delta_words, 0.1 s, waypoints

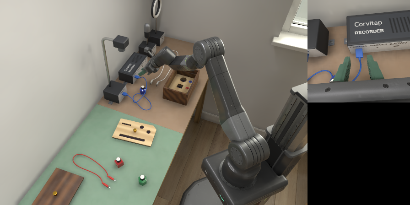R -67 1034 1196, -61 75 27, 40 0 92, 34. Base. Camera 1133, 0 74 68, 100 0 0

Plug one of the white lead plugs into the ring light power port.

R up 6 away 2 ccw 1 B500500500
